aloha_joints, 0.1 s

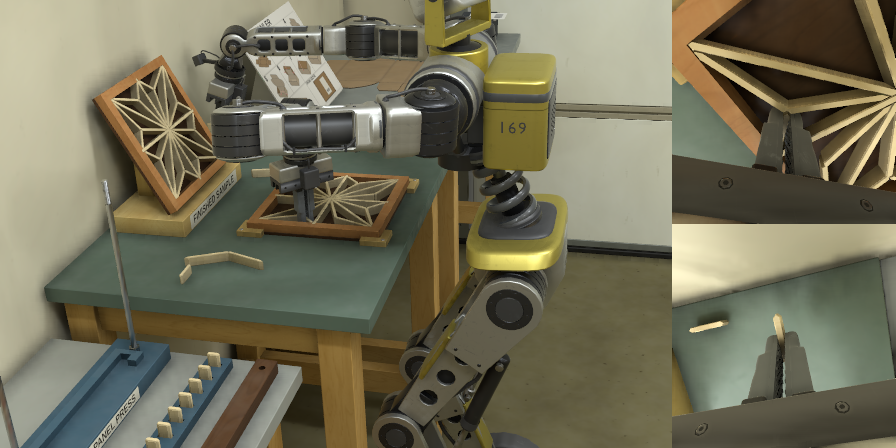R joints 82 32 -77 47 -105 75 15, 658 -311 63, 31 0 -95, 0 -100 0, 5. L joints 94 27 -106 120 -94 76 -132, 329 60 22, 0 0 -100, -71 -70 0, 5. Torso joints 372. Base. Camera -248 1648 815, 28 -86 -43, -96 -28 -6
[1.646, 0.468, -1.844, 2.093, -1.632, 1.332, -2.309, 0.04, 1.438, 0.561, -1.348, 0.828, -1.835, 1.304, 0.266, 0.04, 0.372, 0.000, 0.000, 0.000]

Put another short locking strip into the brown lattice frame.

[1.645, 0.468, -1.845, 2.092, -1.634, 1.331, -2.310, 0.00, 1.441, 0.560, -1.348, 0.826, -1.834, 1.309, 0.264, 0.00, 0.372, 0.000, 0.000, 0.000]
